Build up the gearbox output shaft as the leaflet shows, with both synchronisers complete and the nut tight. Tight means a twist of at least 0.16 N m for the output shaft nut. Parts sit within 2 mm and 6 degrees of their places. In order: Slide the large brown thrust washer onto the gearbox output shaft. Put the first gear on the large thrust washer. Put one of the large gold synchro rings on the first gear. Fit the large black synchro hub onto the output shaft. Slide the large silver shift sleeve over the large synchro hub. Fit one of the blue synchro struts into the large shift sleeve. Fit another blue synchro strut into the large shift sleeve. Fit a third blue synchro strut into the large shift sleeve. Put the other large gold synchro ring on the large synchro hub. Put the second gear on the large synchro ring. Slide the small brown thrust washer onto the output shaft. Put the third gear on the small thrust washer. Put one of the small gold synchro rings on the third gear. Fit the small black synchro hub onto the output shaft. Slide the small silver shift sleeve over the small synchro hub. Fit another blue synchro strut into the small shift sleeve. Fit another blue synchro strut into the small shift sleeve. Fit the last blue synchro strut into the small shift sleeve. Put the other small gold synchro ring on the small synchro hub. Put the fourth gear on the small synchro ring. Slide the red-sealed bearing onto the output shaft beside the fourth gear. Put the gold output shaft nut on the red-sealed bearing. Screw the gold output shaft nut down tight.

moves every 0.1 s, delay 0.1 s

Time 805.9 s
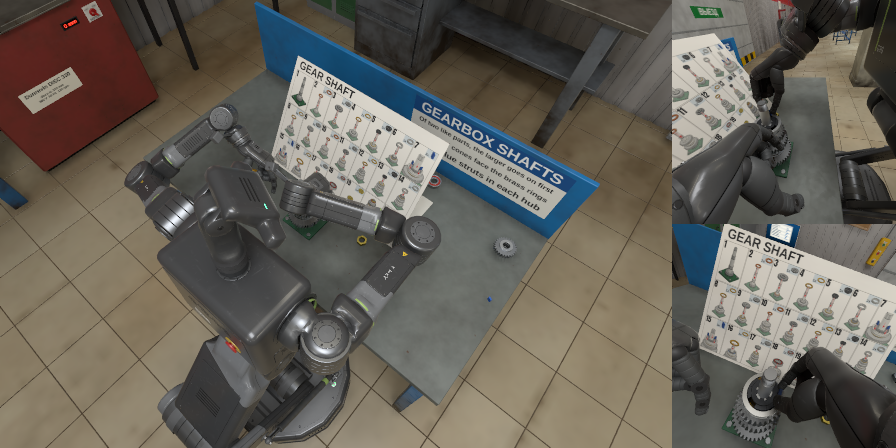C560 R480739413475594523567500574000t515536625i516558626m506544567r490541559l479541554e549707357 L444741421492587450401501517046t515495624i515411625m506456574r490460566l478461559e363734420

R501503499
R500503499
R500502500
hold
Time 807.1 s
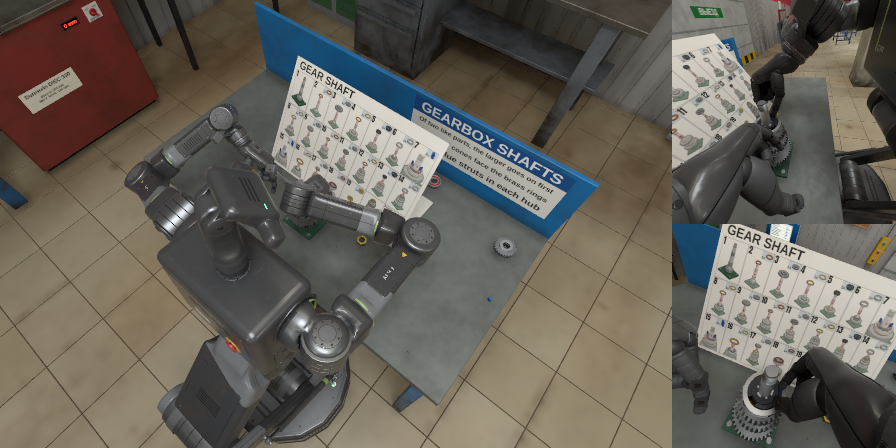C560 R480741414475594523567500575002t514535625i516559626m506544567r490541559l479541554e549708357 L444741421492587450401501517046t515495624i515411625m506456574r490460566l478461559e363734420

Rt500498500i500502500
Rt500497500i499503500
Rt500497500m500500502r500500501l500500501
Rr500499504l500498503
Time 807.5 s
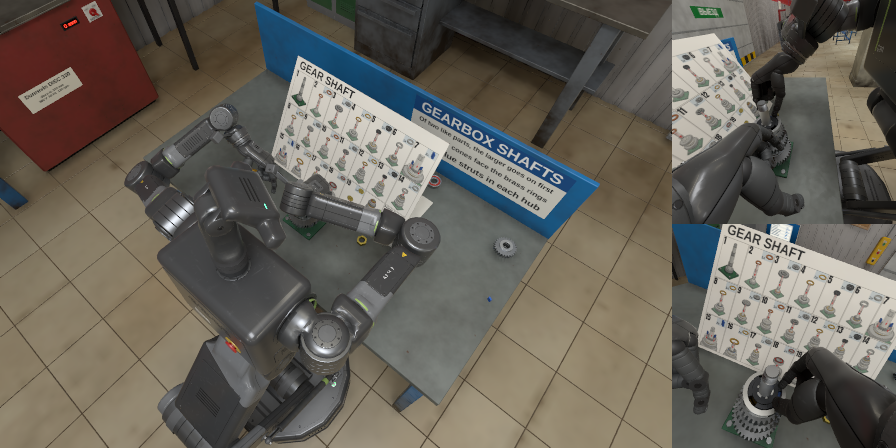C560 R480741414475594523567500575006t514532625i515562626m506544567r490541559l479541554e549708357 L444741421492587450401501517046t515495624i515411625m506456574r490460566l478461559e363734420

Rm500500502r500499505
Rm500500502r500499504l501498503
Rm500500502l500500502
Ri500500499m500500502r499500502l500500502
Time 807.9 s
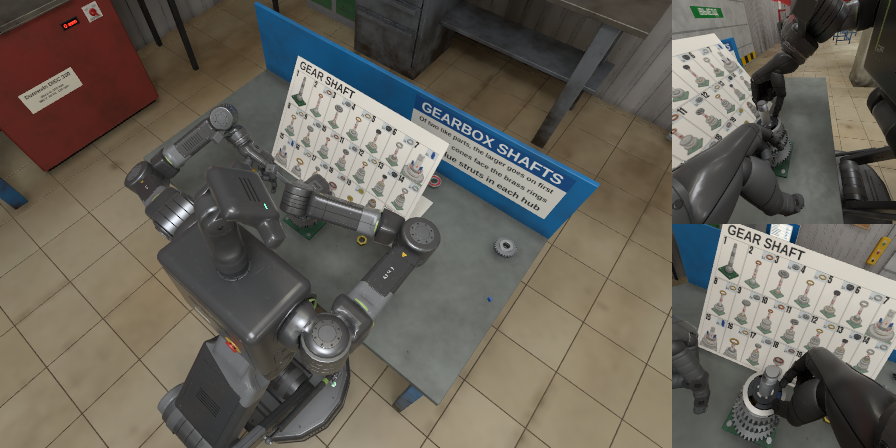C560 R480741414475594523567500575008t514531625i515563626m506544570r491540565l479539558e549708357 L444741421492587450401501517046t515495624i515411625m506456574r490460566l478461559e363734420

Rm500500502
Rt501500500m500500502l500500501
Rm500500502
Rm500500502
hold
R501498499m500500502l501500501
R501492498
R503484497e502488500
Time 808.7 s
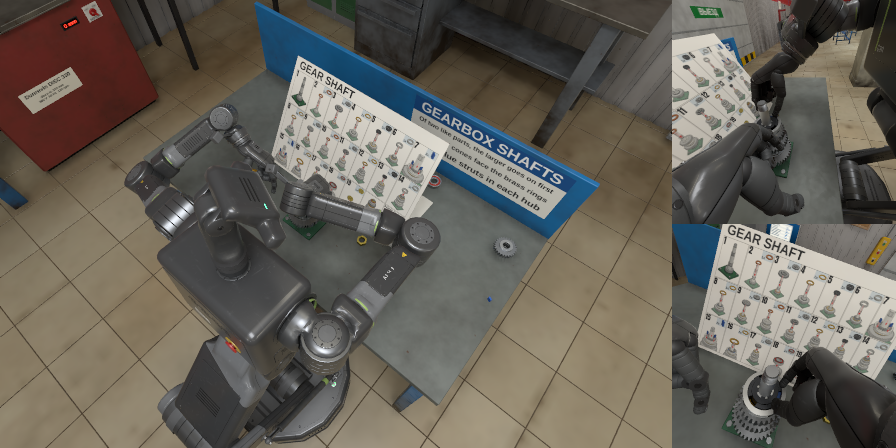C560 R480740414475594523567500574008t515531625i515563625m507544574r490540566l479539559e550708357 L444741421492587450401501517046t515495624i515411625m506456574r490460566l478461559e363734420

R508477492e508473496
R513472488e513459491
R512466488500499500500e513456489
R508461492500498500500e506462492
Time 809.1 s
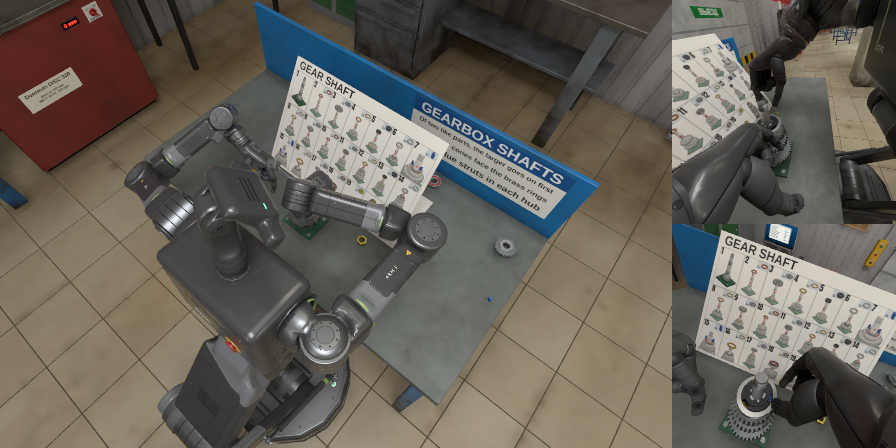C560 R484731411475594523567499574008t515531625i515563625m507544575r490540566l479539560e554694354 L444741421492586450401501517046t515495624i515411625m506456574r490460566l478461559e363734420

R503460496500497500500e503468494
R501464498e501467494
R500472499500498500500e500471494
R501481499
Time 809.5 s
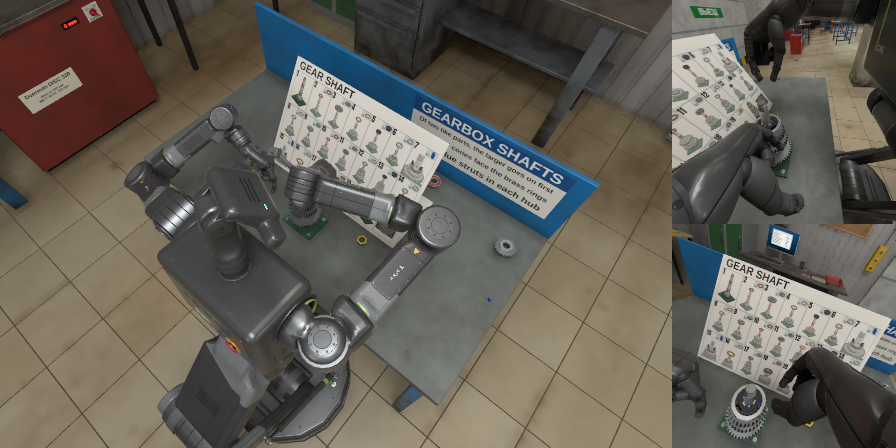C560 R485716409474594523564499576008t515531625i515563625m507544575r490540566l479539560e555681351 L444741421492586450401501517046t515495624i515411625m506456574r490460566l478461559e363734420

R501490499
hold
hold
hold
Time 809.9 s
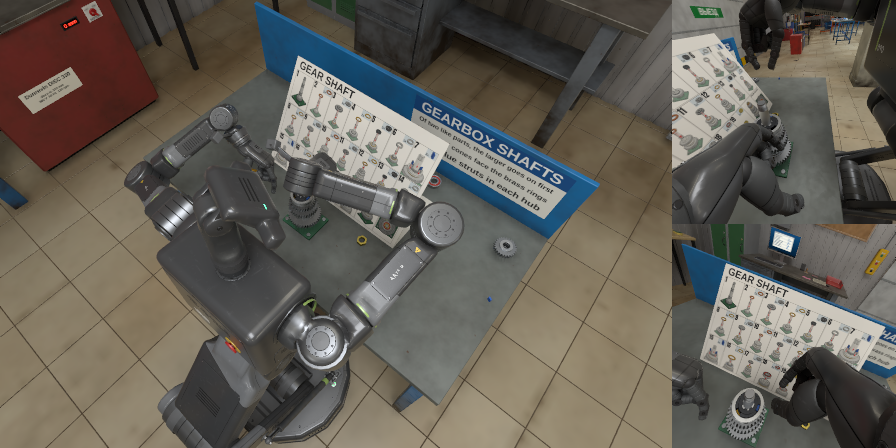C560 R485713409474594522564499577008t515531625i515563625m507544575r490540566l479539560e555680351 L444741421492587450401501517046t515495624i515411625m506456574r490460566l478461559e363733420

B500500501
B500500508
B500500520
B500500536
B500500549
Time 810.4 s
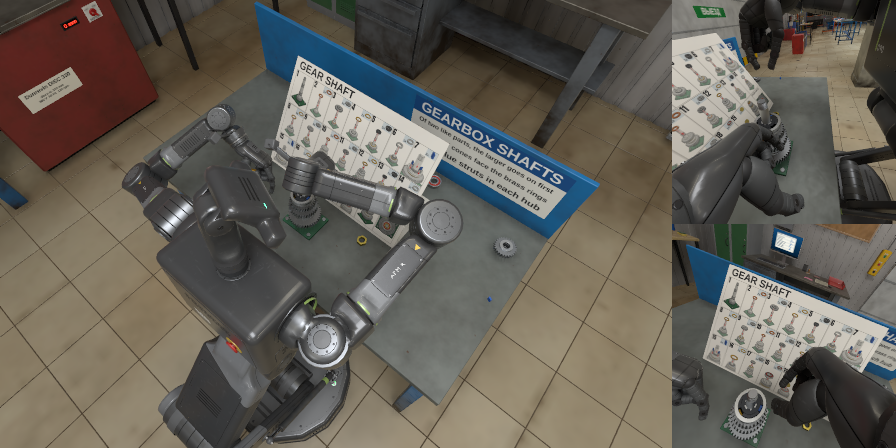C560 R482713411473594521561499579008t515531625i515563625m507544575r490540566l479539560e553680357 L441741420494587450401501513046t515495624i515411625m506456574r490460566l478461559e358733415

B500500560
B500500568
B499500573
B499500574
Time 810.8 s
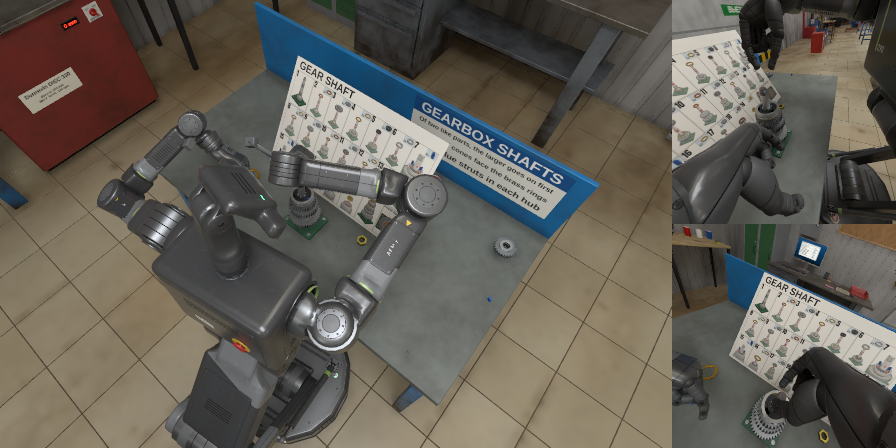C560 R465713415470594516545499589008t515531625i515563625m507544575r490540566l479539560e545680376 L423741417503586450400501495046t515495624i515411625m506456574r490460566l478461559e342733395

B500500572
B500500568
B500500560
B500500547
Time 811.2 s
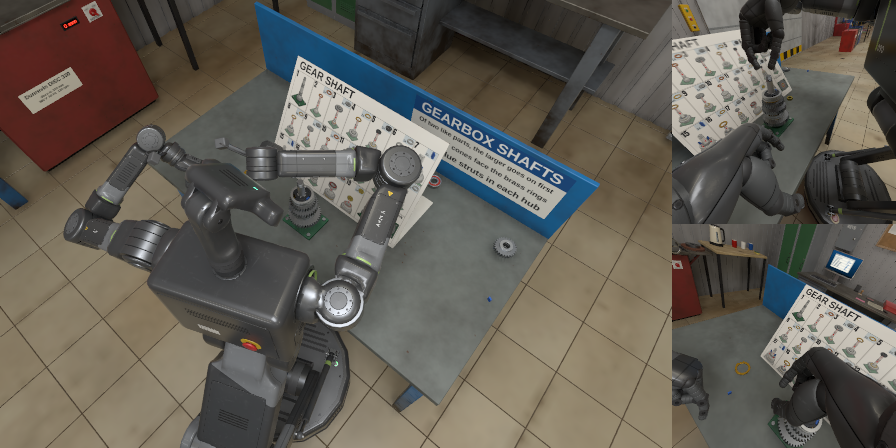C560 R446713416467594509526499597008t515531625i515563625m507544575r490540566l479539560e532680394 L404741409514587452404501474046t515495624i515411625m506456574r490460566l478461559e329733372

B500500535
B500500520
hold
hold
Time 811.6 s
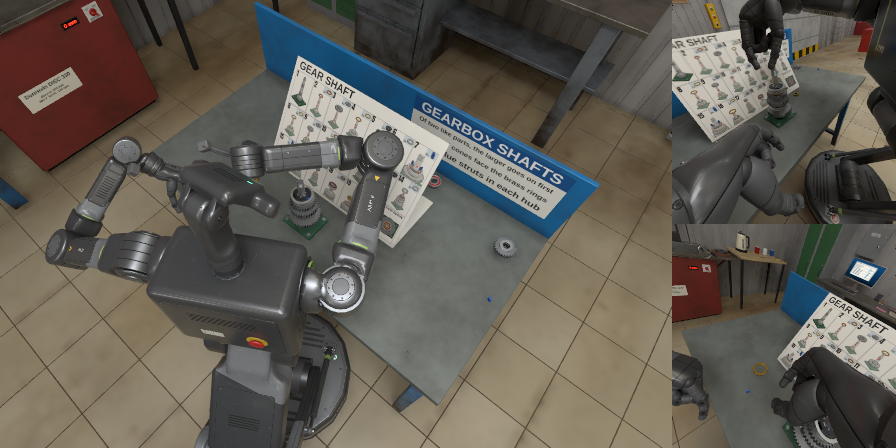C560 R438713415466594506517499599008t515531625i515563625m507544575r490540566l479539560e527680400 L396741405518587453406501465046t515495624i515411625m506456574r490460566l478461559e326733363

hold
hold
hold
R508499501 L504504505501499500500t500496500i500504500
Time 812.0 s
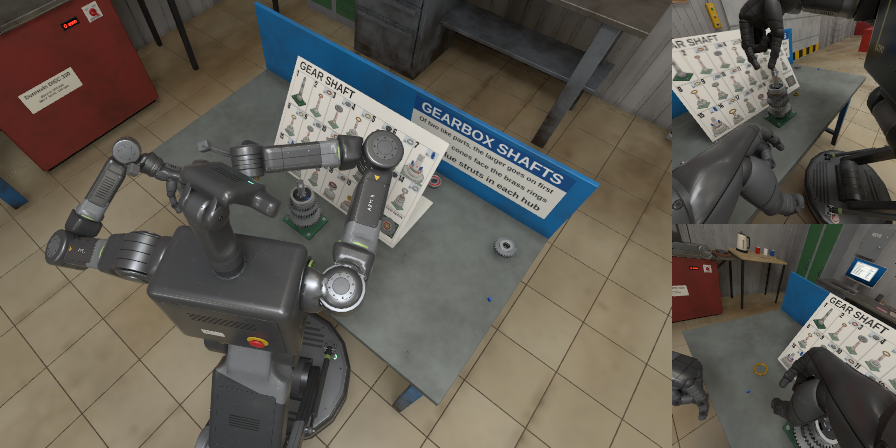C560 R438713416466594506517499599008t515531625i515563625m507544575r490540566l479539560e528680400 L397741405518587453406501465046t515495624i515411625m506456574r490460566l478461559e326733364

R517500503 L508509512502498501500t500490500i500510500
R528500505 L512515521503497501500t500489500i500512500
R536500507 L516521528504496502500t500490500i500512500
R545501509 L520527536505495502500t500491500i500512500
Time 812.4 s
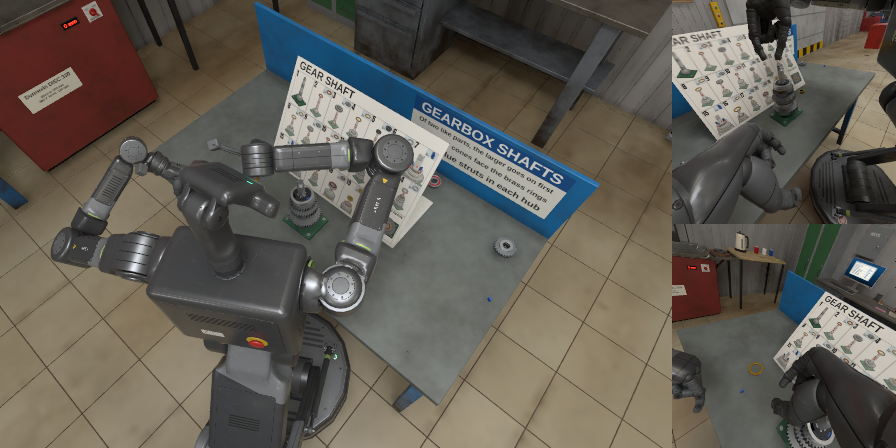C560 R447713418466594506517499599008t515531625i515563625m507544575r490540566l479539560e537682397 L401747413518588457408501462029t515484624i515424625m506456574r490460566l478461559e330736368

R552501511 L522531541506494503500t500491500i500512500
R557501512e552511468 L523533543506494503500t500491500i500505500
R558501512e549510464 L523532541506494503500t500497500i500502500
R559501511e547512460 L520528536506494503500t501495499i501508498m500500499r500500499
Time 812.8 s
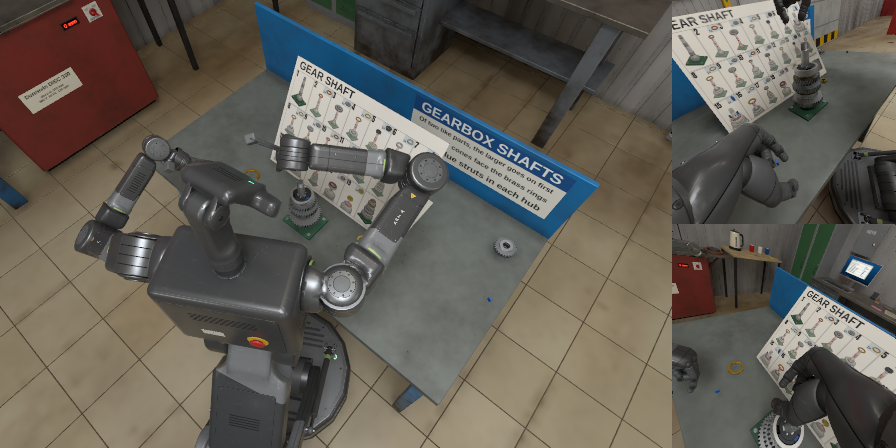C560 R469714423466594506517499599008t515531625i515563625m507544575r490540566l479539560e558687385 L409760430518592464411500455015t515475625i515433626m506457574r490460566l478461559e340743377

R558501511e542514459 L516523530505495502500t500499500i500503500m500500501r500501500
R556500511e537511458 L511516521504496502500t500498499i500502499m500500501
R553501510 L508511514t501490498i501508498m500500498r500500499l501500499
R545500508 L504505506t500499500i499499500m500500499r500499500l501500500
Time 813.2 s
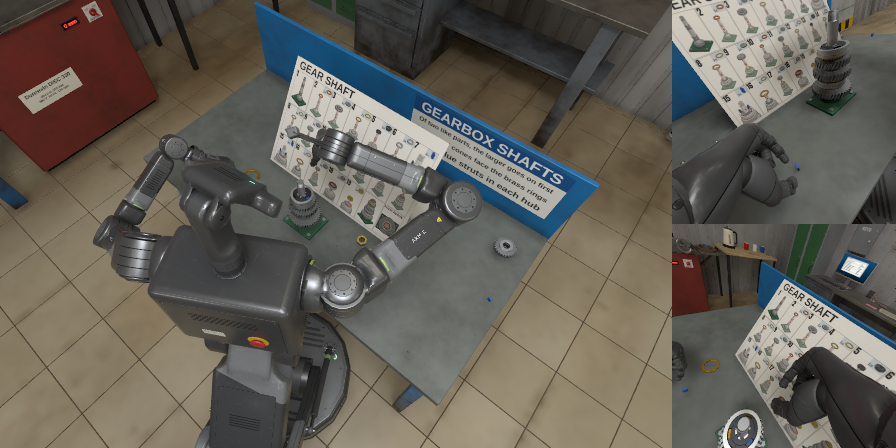C560 R491715428466594506517499599008t515531625i515563625m507544575r490540566l479539560e573692369 L414768440517594469413499450008t515471623i516439624m506457574r490460566l478461559e346747382

R537500507 Lt500495499i500505499m500500499r500499499l501500499
R526500505 Lt499503501i499495501m500500501r500500501l500500501
R517500503 Lt500497500i500503500r499500500l500500501
R508499501 Lt500502501i499495501m500500501r500500501
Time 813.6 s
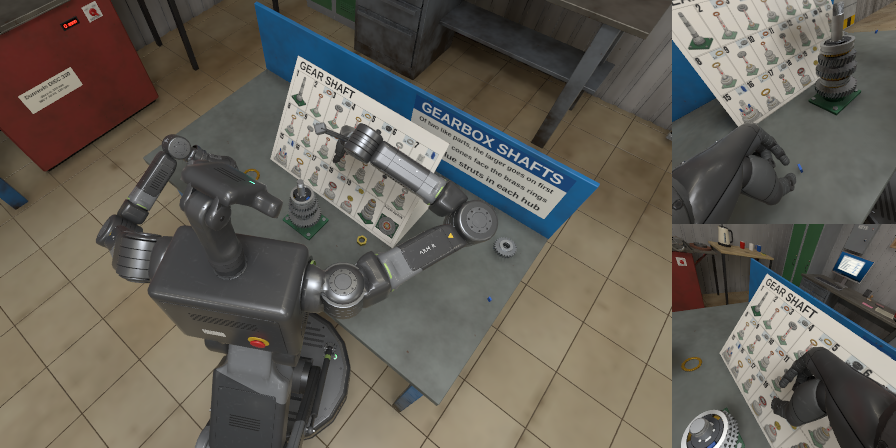C560 R503715431466594506517500599008t515531625i515563625m507544575r490540566l479539560e578694361 L415768441517594470413500450006t515469624i516439625m506457574r490460566l479461559e346747382

R503499500
hold
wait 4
R498498499
hold
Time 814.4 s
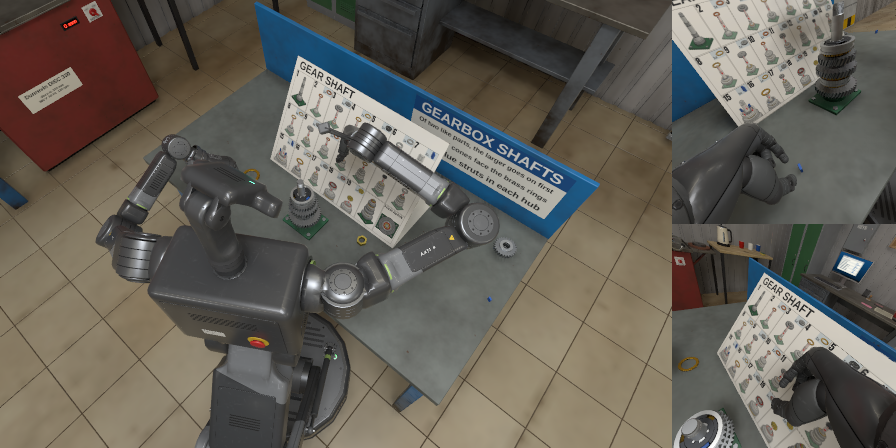C560 R504715431466594506517499599008t515531625i515563625m507544575r490540566l479539560e578694360 L415768441517594470413500450009t515470624i515436625m506457574r490460566l479461560e346747382

hold
hold
L504503497501499500500
L509508494501497500500
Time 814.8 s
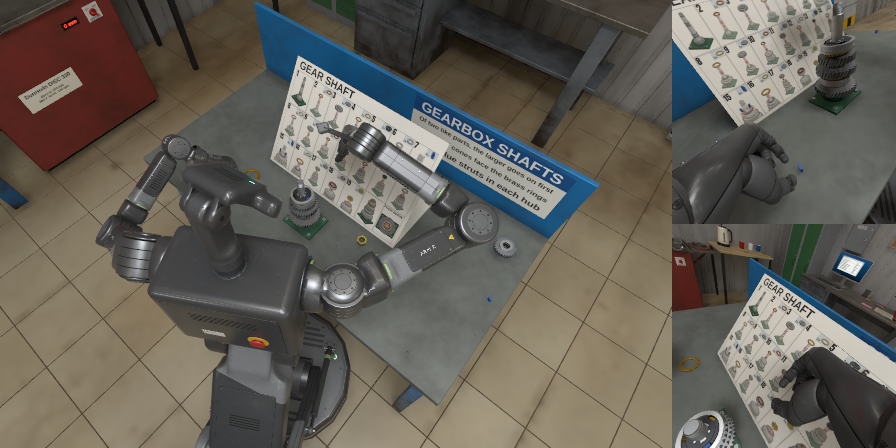C560 R504715431466594506517499599008t515531625i515563625m507544575r490540566l479539560e578694361 L415769441517594470414500450009t515470624i515436625m506457574r490460566l479461560e346747382

L512514492500496500500
L512518493500496500500
L509518495
L505515497
